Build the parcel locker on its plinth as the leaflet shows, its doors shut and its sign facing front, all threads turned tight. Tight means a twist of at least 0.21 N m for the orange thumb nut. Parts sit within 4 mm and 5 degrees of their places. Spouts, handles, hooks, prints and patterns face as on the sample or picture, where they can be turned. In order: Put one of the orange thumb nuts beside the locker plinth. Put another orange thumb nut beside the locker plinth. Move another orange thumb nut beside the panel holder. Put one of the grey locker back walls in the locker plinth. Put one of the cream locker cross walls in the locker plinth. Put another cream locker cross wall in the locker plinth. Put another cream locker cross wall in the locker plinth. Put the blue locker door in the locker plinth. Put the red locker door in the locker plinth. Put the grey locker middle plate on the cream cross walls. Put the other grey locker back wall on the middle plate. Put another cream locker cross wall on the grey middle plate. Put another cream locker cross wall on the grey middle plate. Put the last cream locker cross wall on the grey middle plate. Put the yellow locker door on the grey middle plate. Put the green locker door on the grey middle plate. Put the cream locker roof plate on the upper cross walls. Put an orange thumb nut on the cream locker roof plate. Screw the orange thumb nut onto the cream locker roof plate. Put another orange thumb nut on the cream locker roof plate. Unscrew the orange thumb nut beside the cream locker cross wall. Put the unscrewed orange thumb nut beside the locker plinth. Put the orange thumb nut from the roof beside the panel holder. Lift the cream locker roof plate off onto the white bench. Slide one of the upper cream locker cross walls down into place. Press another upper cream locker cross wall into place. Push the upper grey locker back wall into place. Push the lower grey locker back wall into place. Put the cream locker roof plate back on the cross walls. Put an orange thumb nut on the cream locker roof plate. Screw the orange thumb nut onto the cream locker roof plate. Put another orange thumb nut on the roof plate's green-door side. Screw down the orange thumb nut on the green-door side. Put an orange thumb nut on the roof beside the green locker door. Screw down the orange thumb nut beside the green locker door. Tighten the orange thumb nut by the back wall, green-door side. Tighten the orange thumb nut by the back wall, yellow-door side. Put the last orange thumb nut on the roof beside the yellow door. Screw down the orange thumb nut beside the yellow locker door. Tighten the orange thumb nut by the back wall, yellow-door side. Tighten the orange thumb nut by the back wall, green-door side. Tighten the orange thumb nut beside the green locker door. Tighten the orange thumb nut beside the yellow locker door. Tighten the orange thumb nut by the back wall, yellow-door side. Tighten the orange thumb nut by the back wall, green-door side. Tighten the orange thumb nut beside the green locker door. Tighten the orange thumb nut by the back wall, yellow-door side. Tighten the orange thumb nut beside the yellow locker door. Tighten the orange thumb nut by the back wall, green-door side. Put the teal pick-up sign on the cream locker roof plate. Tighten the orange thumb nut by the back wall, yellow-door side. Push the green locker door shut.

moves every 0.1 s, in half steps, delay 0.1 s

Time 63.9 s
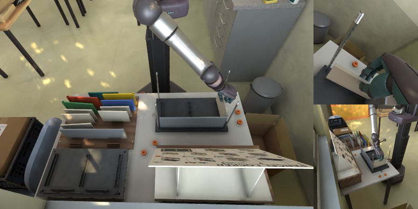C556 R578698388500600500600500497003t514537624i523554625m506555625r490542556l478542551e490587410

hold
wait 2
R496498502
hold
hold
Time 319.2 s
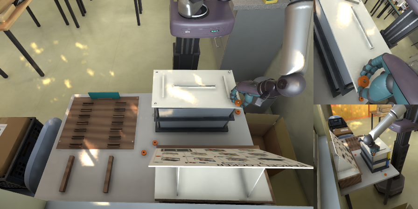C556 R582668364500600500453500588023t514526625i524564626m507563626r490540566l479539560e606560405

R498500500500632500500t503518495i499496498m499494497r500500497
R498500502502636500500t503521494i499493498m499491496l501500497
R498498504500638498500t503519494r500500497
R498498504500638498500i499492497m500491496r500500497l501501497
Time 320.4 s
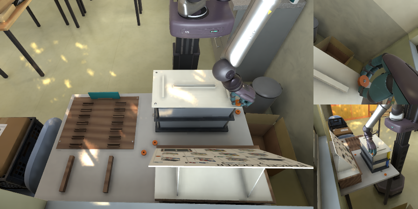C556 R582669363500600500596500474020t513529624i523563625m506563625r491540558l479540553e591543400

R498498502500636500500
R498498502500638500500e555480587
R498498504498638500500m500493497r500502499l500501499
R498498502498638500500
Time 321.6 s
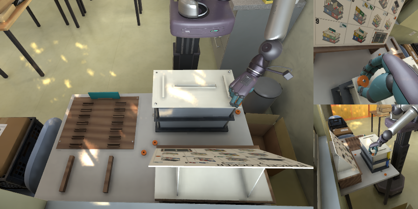C556 R581669364501600500413500451020t514528625i523563625m506562625r490543556l478542551e621562445

R500498500502630502500
R498498500502594502500
hold
hold
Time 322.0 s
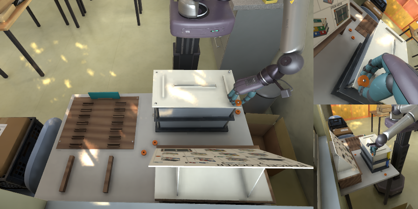C556 R582669363500600500401500516020t513529624i523564625m506563625r490543556l478542551e621569435

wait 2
Rt505515496i499494498m500494498
Rt502505499i500498499m500498499
Rt500499500i500501500m500501500
Rt500497500i500503500m500503500
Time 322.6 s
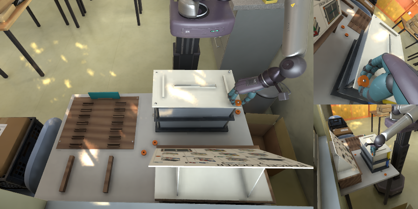C556 R582669363500600500402500519022t513527625i523564625m506564625r490543556l478542551e621569434

Rt500495500i500505500m500505500
Rt502495500i500506500m500506500r500498504l501498502
Rt502497500i500504500r500499504l500499503
Rt502500500r500498507l501498506
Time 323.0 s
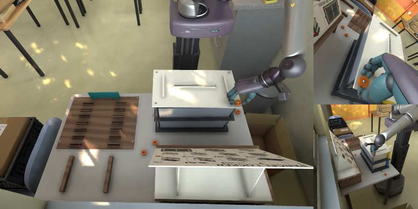C556 R581669363500600500402500519033t514522625i523570625m506570625r490541559l478541553e621569434

R500496502l500499503
R498478502r500500504l501498503
R496460502r500500502l500499503
R488444500r500500502
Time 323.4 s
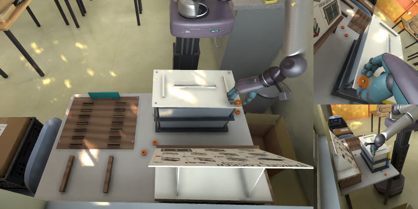C556 R582666363500600500402500519033t515523625i523571625m506571625r490541564l479539557e621567435

R474442498500494500500r500500502
R442454489500476500500
R410474481500454500500r500500501
R384494474500438500500
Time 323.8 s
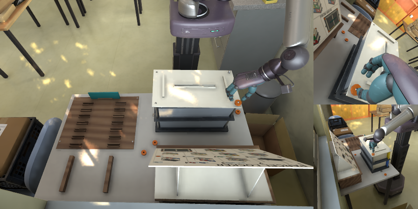C556 R574658361500600500400500508033t515523625i523571625m506571625r490541566l478539559e619560435

R370508470500432500500
R365518468500430500500
R363524466498428500500
R363528466498426500500
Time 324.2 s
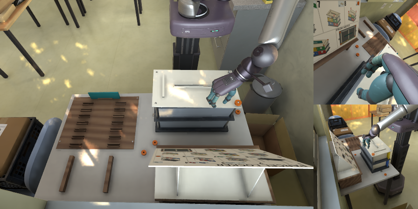C556 R552661356501600501405501469033t515523625i523571625m506571625r490540566l478539559e613553425

R365530468498426500500
R365530468498428502500
R369530468498430502500e317450345
R371532468498430500500e300472359
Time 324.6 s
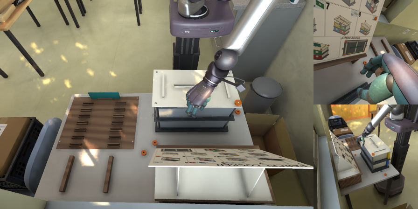C556 R530666350499600501426500433033t515523625i523571625m506571625r490540566l478539559e589542399

R372534470498430498500e290492379
R372540470498428496500e284512396
R372546470498428498500e285530418
R374556470498424498500e293550437
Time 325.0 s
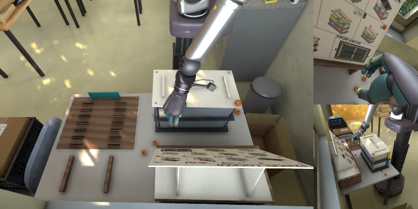C556 R509672344499600501459500409033t515523625i523571625m506571625r490540566l478539559e555542380

R376564472498420498500e307570451
R380574474498416498500
R384580478498414498500
R390590480500412498500
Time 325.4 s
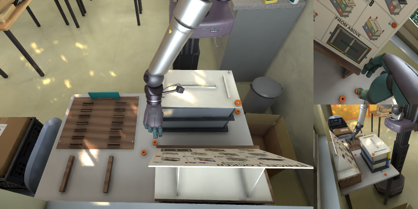C556 R489684339499600500506500400033t515523625i523571625m506571625r490540566l478539559e525555373

R396596480500412498500
R410606481500420500500
R426614481500430500500
R458622485500452500500
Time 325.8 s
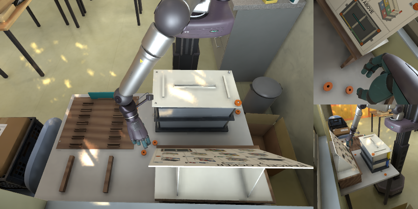C556 R473701335500600500551500414033t515523625i523571625m506571625r490540566l478539559e506579372

R486622488500472500500
R506606490498488500500
R510582494
R506548498
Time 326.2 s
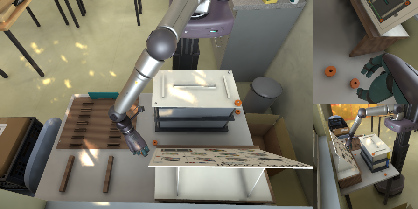C556 R471719333500600501562500421033t515523625i523571625m506571625r490540566l478539559e501596374

R502522500
hold
hold
hold
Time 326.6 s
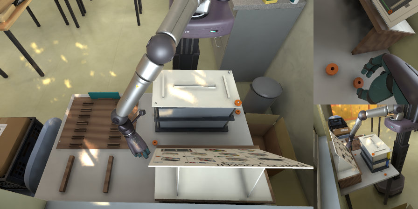C556 R472723333500600500561500421033t515523625i523571625m506571625r490540566l478539559e500602376

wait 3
R502498502
hold
hold
R504512500
R506526500
R506536500
R504532500
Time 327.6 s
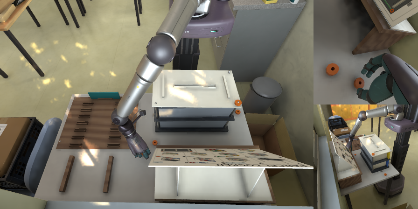C556 R472726333500600500562500421033t515523625i523571625m506571625r490540566l478539559e500606377

R502522502
hold
hold
hold
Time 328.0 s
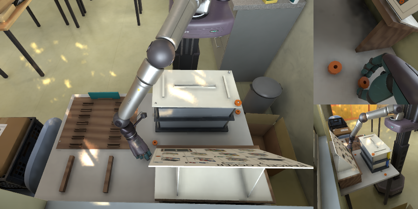C556 R472729333500600500561500421033t515523625i523571625m506571625r490540566l478539559e500609377

Rt500506500i500496500m500496500
hold
Rt500506500i500496500m500496500
Rt500505500i500496500m500496500
Rt500500499i500496500m501500500
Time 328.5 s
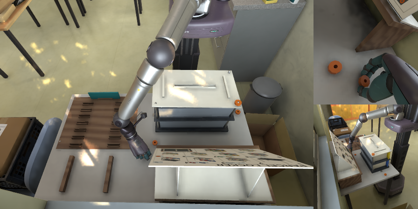C556 R472729333500600500561500421024t515529625i523567625m506567625r490540566l478539559e500609377

Ri500495500
Rt500505499i500499500m500498500
Rt501513498i500498499m499495499r500500498l501501499
R502494502t501513497m499495498r500500497l501501497
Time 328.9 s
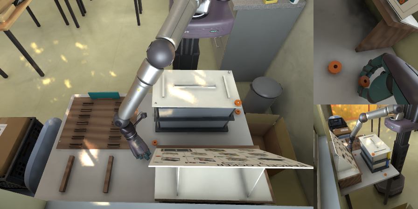C556 R472729333500600500561500421022t515529624i524564626m507567626r490540566l478539559e500608377

R500472502t501513497i499495499m500494498
R500444502500496500500i499494498m500493497r500500497
R500412508500478500500m500492497r500500497l500500498
R500388516500456500500t501512496l500500498
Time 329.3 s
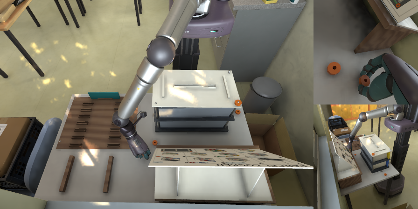C556 R472724333500600500562500422020t515531624i524564625m506567625r490540562l479540556e501602375

R498374526500430500500t501514496r500500497l500501498
R497368534500410500500t501516495i499494498m500492497l500501498
R501366540502402500500t502517495i499493498m500491497r500501497l500501498
R509366544502402500500l500501498
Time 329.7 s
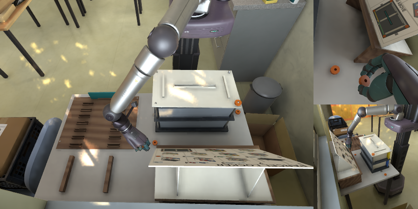C556 R472706336500600499584500446020t515531624i524564625m506567625r490540560l479541554e503592374

R517366548502408500500r500501498l500501498
R525368550502410500500
R533370555502412500500
R541376561502410498500r499501499
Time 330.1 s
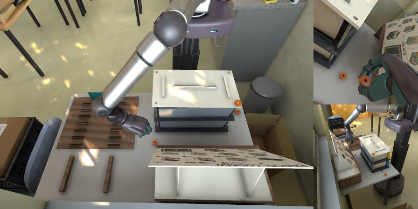C556 R475682344499600499600501504019t515531624i524564625m507567625r490541557l478542551e512576370

R549382569502408498500
R555392577504406500500
R561412583504406500500
R563438587502410500500
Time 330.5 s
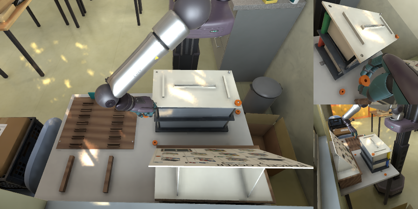C556 R483663355500600499584501554019t515531624i524564625m507567625r490542556l478542551e530561370

R551476571502428498500
R533508551502452500500
R516520526502474500500
hold
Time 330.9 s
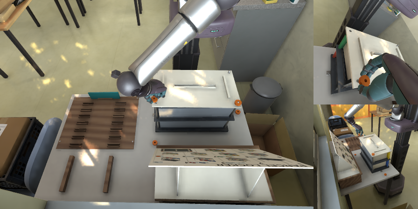C556 R491659366500600499557501582019t515531624i524564625m507567625r490542556l478542551e542556372

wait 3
R500500502
hold
R498502502
hold
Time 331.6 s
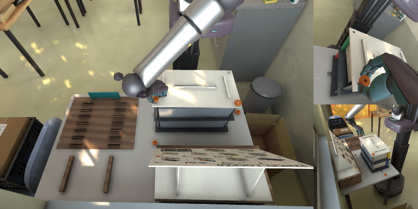C556 R491660367500600500555500584019t515531624i524564625m507567625r490542556l478542551e543557372

hold
hold
R500500502
R500504502
R498508502
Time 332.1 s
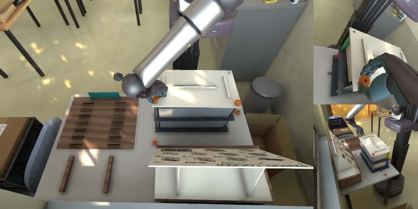C556 R491661367500600500555500584019t515531624i524564625m507567625r490542556l478542551e542557371

R496512500
R496512500
R498514500
R498514502
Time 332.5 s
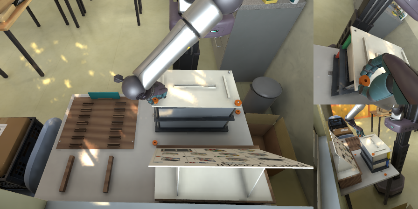C556 R490663366500600500555500584019t515531624i524564625m507567625r490542556l478542551e542559371

R498514502
R498514502
R500514502
R500514502
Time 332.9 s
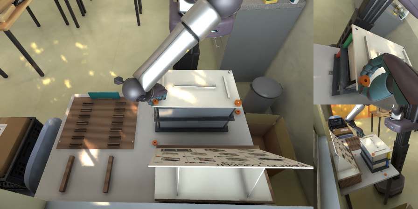C556 R490665366500600500555500584019t515531624i524564625m507567625r490542556l478542551e541560370

R500514502
R500498502
R498498502
hold
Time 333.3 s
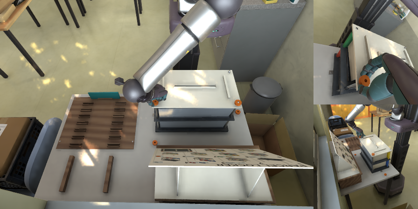C556 R490666366500600500555500583019t515531624i524564625m507566625r490542556l478542551e541561370

hold
hold
hold
hold
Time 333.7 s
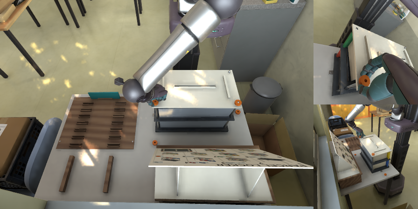C556 R490666366500600500555500584019t515531624i524564625m507567625r490542556l478542551e541561370

R498502502
R498506502t501516495m499490496r500501499
R498512502
R498514502
R498500502
hold
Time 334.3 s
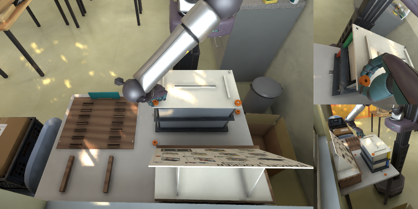C556 R490666366500600500555500583019t515531624i524564625m506566625r490543556l478542551e541561370

hold
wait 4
R500504502
R500508502
R500512502
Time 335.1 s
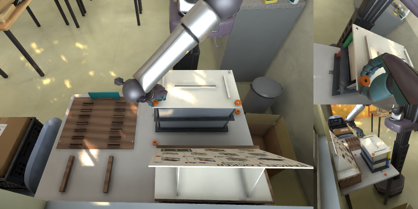C556 R490666366500600500555500583019t515531624i524564625m506566625r490543556l478542551e541561370

R500516502
R498500502
Rt502517494m500492497
hold
